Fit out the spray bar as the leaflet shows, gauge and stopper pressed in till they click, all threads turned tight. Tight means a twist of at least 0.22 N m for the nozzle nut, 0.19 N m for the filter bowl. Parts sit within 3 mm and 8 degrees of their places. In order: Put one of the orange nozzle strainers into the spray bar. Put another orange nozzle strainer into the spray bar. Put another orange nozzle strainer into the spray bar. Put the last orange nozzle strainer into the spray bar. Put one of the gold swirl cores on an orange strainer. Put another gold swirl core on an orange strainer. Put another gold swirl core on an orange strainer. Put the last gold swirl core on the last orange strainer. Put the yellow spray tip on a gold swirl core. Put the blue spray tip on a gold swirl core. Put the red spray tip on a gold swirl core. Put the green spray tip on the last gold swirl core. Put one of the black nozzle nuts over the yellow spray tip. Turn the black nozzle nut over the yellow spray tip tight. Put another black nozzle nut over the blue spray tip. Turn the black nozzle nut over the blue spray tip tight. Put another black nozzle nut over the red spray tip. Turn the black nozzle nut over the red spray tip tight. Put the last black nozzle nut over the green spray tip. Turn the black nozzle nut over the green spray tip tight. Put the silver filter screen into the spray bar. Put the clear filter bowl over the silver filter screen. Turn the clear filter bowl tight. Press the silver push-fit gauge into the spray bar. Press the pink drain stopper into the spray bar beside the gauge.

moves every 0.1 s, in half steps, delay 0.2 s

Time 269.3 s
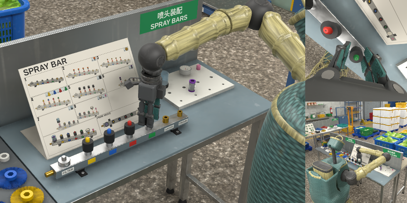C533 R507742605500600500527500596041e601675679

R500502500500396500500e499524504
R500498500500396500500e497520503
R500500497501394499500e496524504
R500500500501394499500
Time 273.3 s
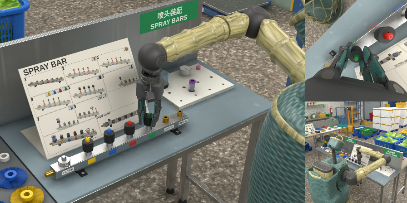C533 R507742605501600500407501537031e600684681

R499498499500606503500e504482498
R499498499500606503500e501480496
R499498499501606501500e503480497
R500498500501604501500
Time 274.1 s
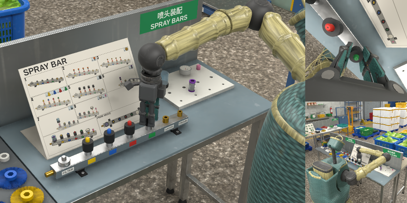C533 R507742605501600499537500593031e601675679

R499498499501606501500e501474493
R499498499501606501500e501474493
R500498500501606501500e502470491
R500498500501606501500e501470490
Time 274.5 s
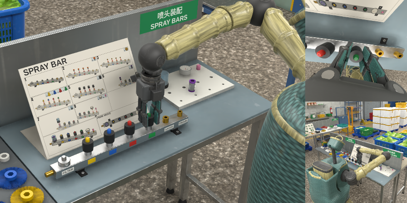C533 R507742605500600499592500539031e601670678

R500498500501584501500
R500498500501550501500e500484494
R500498500501524501500
hold
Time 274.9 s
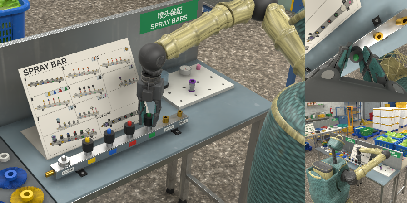C533 R507742605500600499596500473031e602665676

hold
R500496500501500501510
hold
hold
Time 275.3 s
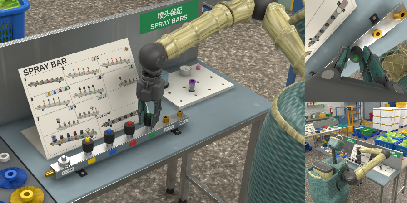C533 R507742605500600499594500467031e602664676

hold
R499502499
R499500499501484499500
R500500500501458499500e497514503
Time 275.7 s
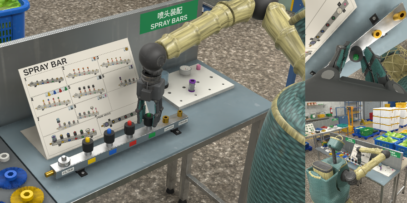C533 R507742605500600500594500467041e602664676

R500500500500430500500e501524508
R500502500500408500500e498530509
R500500500501398499500e498528509
R500500497501394499500e499524507
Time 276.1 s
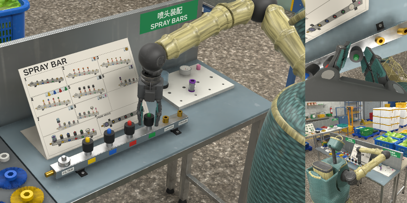C533 R507742605500600500600500505041e602666677

R499500499500394500500e498524506
R500500500500396500500e498524506
R500500500501396499500e498524506
R501500499501394499500e496526504
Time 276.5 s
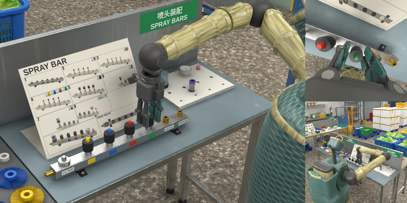C533 R507742605500600500567500574041e601672678

R500500497501394499500
R500500500500394500500e497520503
R500500500500394500500e499524504
R500500500501396499500e496526504
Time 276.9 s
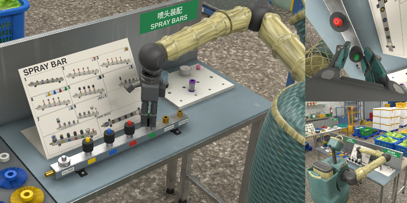C533 R507742605500600500496500600041e601676679

R500500500501394499500
R500500497501394499500e497518503
R499498499500396500500e497522503
R500500500500396500500e497524503
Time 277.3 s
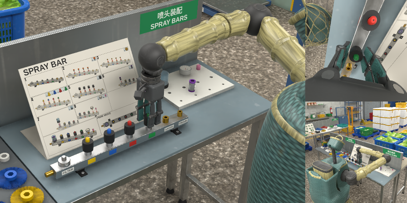C533 R507742605500600500426500567041e600681680

R500500500500394500500
R501500499501394499500e500514503
R500500500501394499500e494522500
R500502500500394500500
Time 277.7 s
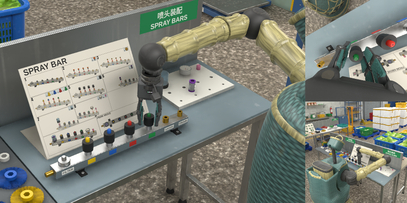C533 R507742605500600500400500496041e600685681

R500500500500396500500e499516501
R501498499500396500500e497516500
R499500499501394499500e499514501
R499500499501394499500e496518502
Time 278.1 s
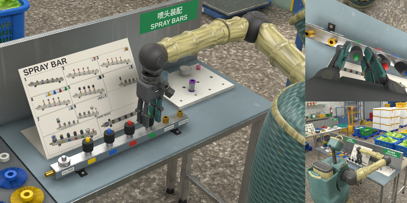C533 R507742605500600500432500427041e600689681

R500500500500394500500
R500500500500410500500e501508501
R501502499500442500500
R499500499500472500500
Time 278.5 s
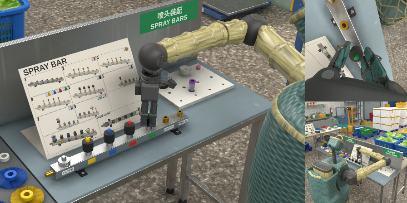C533 R507742605500600500503500400041e599692681

R499498499500490500500
hold
hold
R500500500500500500482
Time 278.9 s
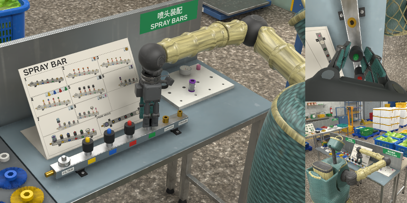C533 R507742605500600500523500403041e599692681

hold
hold
hold
R500498500500514500500e499502499
R500498500500538500500
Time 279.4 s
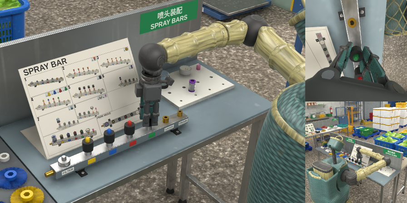C533 R507742605500600500523500403031e599692681

R500498500500564500500e500494500
R500498500500588500500e500492500
R500498500500602500500e503486500
R500498500500606500500e501486499
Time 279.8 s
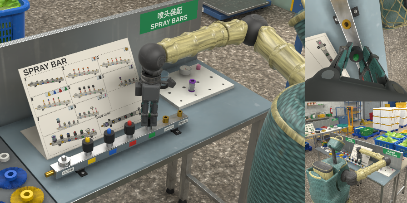C533 R507742605500600500497500400031e599692681

R501498499499606501500e501488499
R500498497500604503500e503484500
R500498497500604503500e501484499
R499498499499606501500
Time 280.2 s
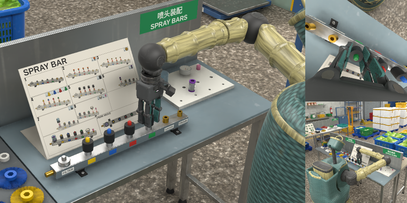C533 R507742605500600500428500430031e599689681

R499498499500606503500e504482498
R499498499500606503500e504484498
R499498499500606503500e506482500
R499498499500606503500e504480498
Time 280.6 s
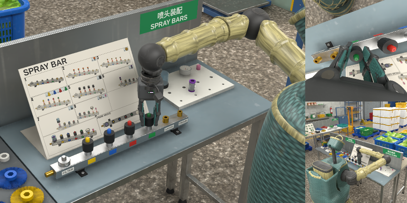C533 R507742605501600500400501501031e600685681

R499498499500606503500e504484498
R499498499500606503500e504482498
R499498499500606503500e501480496
R499498499501604501500e503478497
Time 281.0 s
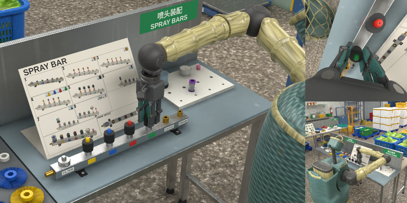C533 R507742605501600500430501572031e600682680

R499498499501606501500e505474497
R499496499501606501500e504474496
R499496499501606501500e504474496
R499496499501606501500e504474496
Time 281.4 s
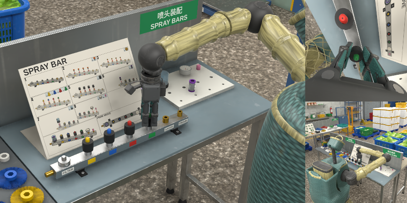C533 R507742605501600499501501600031e601678680

R499496499501606501500e501472493
R499496499501606501500e501474493
R500496500501604501500e501474493
R500496500501604501500e501468490
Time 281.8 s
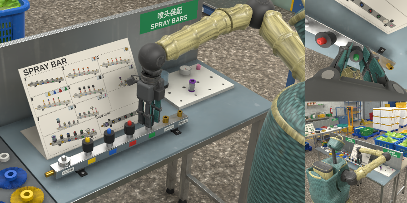C533 R507742605500600499572500570031e601673679

R500496500501606501500e501470490
R500496500501596501500
R500496500501566501500e501480493
R500496500501534501500
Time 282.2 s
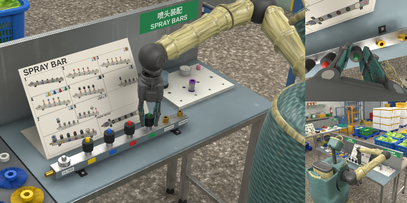C533 R507742605500600499600500499031e602667677

R500496500501514501500
hold
hold
hold
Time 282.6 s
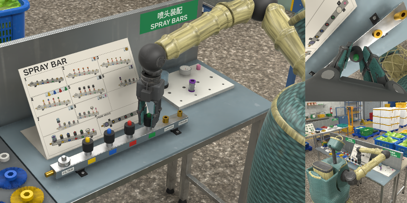C533 R507742605500600499594500467031e602665676

hold
R500494500
R500492500
hold
hold
R500492500501500501510
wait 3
